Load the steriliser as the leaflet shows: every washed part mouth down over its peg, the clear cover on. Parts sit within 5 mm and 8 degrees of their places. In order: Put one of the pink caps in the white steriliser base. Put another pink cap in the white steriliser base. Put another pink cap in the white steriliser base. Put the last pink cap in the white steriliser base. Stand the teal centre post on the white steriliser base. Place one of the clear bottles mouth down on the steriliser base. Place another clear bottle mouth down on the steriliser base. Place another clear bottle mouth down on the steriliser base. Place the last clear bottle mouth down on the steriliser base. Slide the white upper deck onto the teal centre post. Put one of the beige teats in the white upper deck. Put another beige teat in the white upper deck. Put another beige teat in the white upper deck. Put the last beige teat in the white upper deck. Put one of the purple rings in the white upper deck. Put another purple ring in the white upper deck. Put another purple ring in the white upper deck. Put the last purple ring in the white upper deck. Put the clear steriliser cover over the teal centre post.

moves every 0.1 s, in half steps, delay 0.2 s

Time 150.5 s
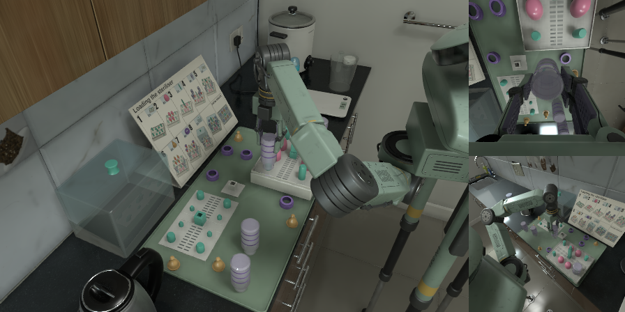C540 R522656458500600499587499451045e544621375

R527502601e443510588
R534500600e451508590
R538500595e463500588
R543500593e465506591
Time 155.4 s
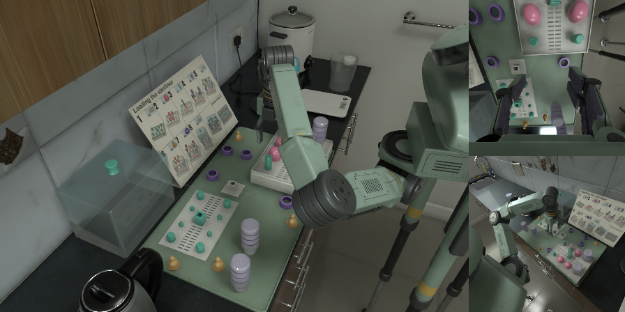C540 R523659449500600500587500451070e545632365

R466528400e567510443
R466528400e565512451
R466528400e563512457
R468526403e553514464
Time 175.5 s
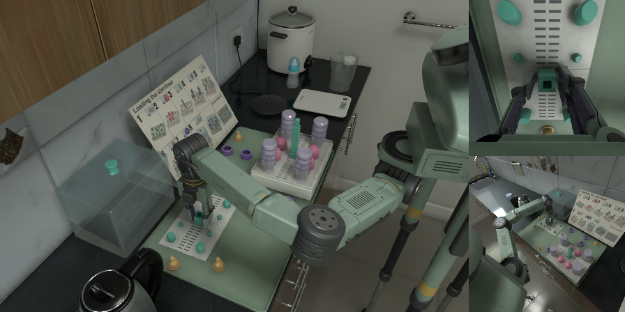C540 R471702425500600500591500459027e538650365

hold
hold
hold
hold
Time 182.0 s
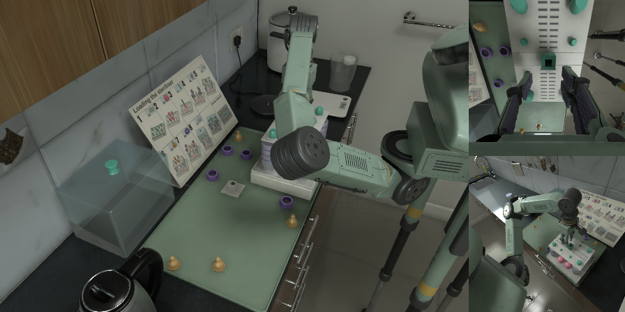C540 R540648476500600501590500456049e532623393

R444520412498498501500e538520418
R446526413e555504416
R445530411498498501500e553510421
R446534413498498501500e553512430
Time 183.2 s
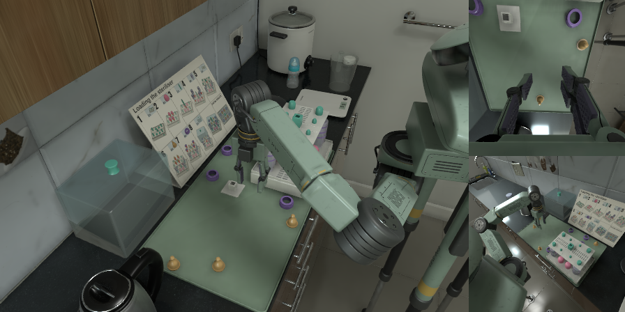C540 R505668420501600500592499460049e559635353

R446544418e525502484
R449544418e516512487
R448550421498498501500e504530486
R452556428
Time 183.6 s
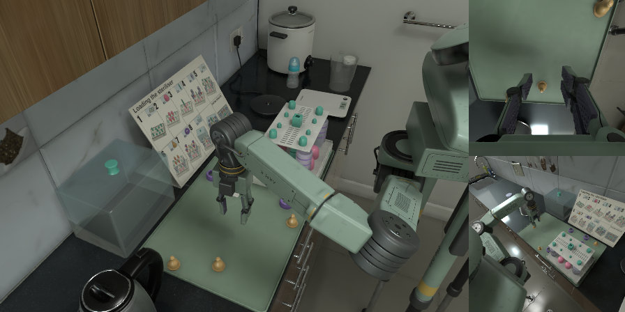C540 R494678402501600501593500462049e564638349

R462554443
R477546465
R486536483
R494520497
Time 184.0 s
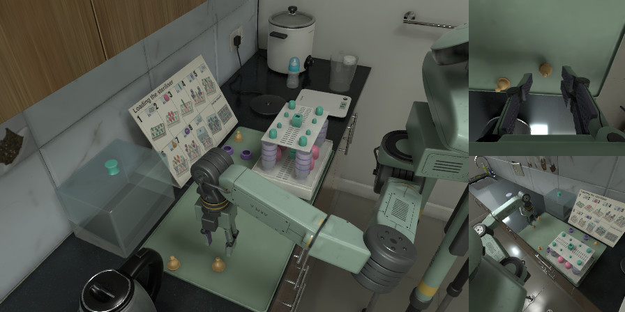C540 R486689389501600500593499463049e563645346

hold
hold
R500498500
hold
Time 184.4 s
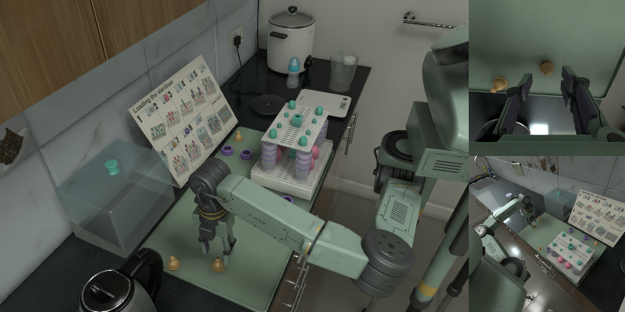C540 R485692388500600500593500463049e563647346

R500500500
R500510500
R500524500
R500538500
R500546500
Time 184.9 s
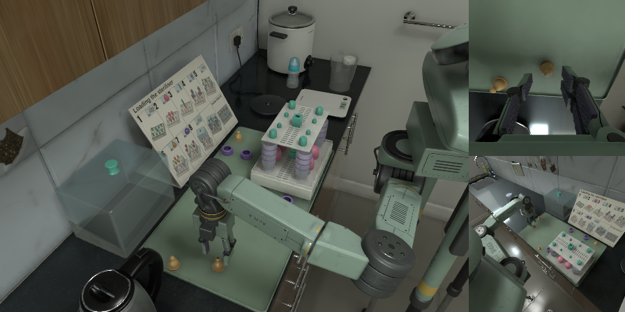C540 R485695388500600500593500463049e563648346

R500544500
R500532500
R500518500
hold
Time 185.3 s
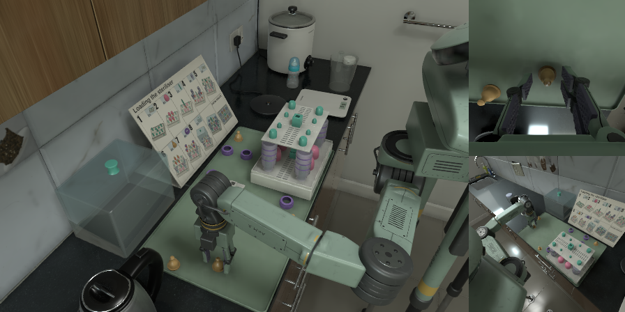C540 R485703388500600500593500463049e563652345

hold
R501500502501500502466
hold
hold
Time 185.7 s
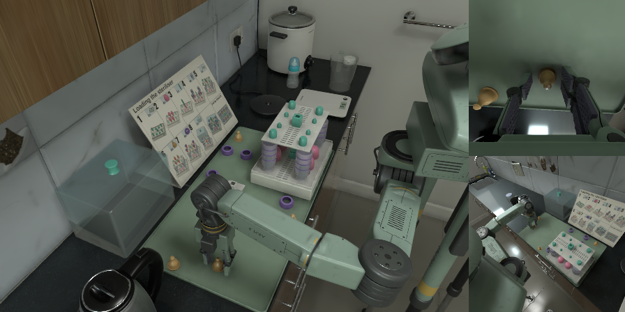C540 R485704388500600500593500463047e564652345

hold
hold
hold
hold
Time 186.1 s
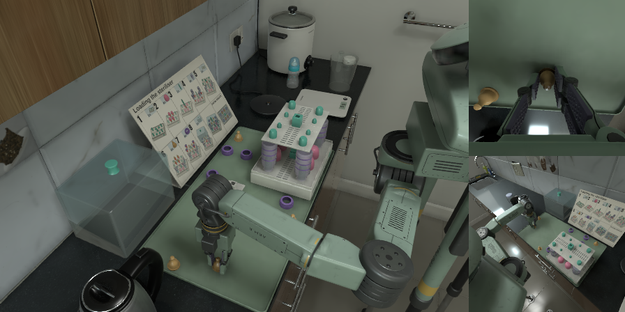C540 R485704388500600500593500463023e564653345

hold
hold
R500484500
R501462502
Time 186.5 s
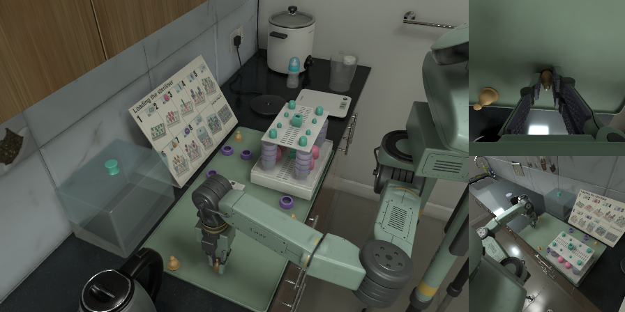C540 R485704388500600500593500463018e564653345

R508438514500498500500
R516420530499496498500
R525416550499494498500
R531422565500490500500
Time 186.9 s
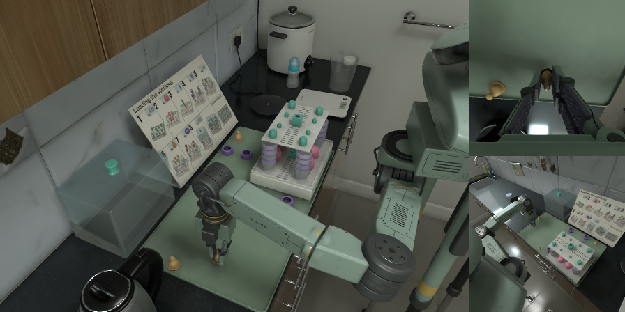C540 R487691391500600500593500464018e564646346

R536434576500488500500
R541442580502486499500
R543448584502486499500
R543452588502484499500
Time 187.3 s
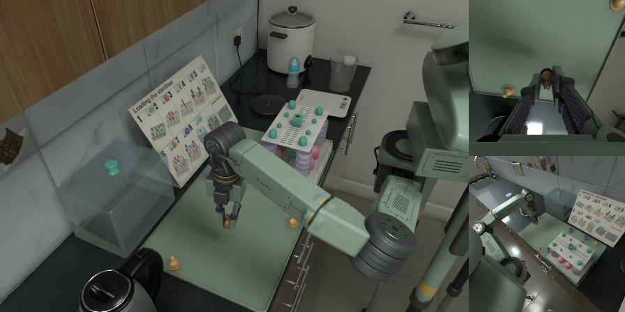C540 R494676407499600500596501473018e562636350

R545452592501484497500
R544452590501484497500
R542456586500484500500e473470538
R543456588500482500500e467478540
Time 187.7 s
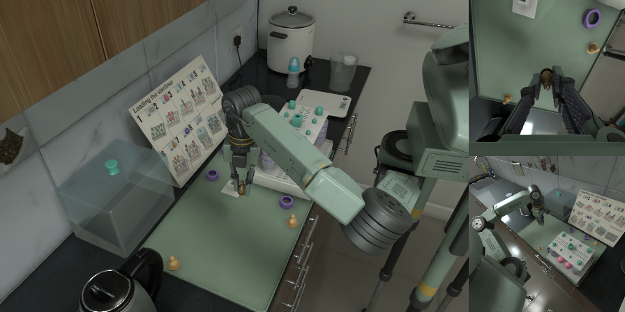C540 R504665426500600499599500484018e559626358

R545456592502482499500e466474546
R545458592502484499500e460480549
R544462590502484499500e448494555
R545466592502484499500e452490562
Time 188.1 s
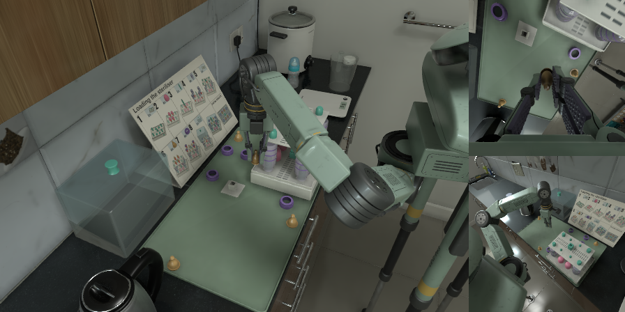C540 R514656446500600499600500497018e551621368

R547470595502486499500e453488569
R548476597500486500500e452490576
R546488593500488500500e450500577
R543500588502490499500e458500575
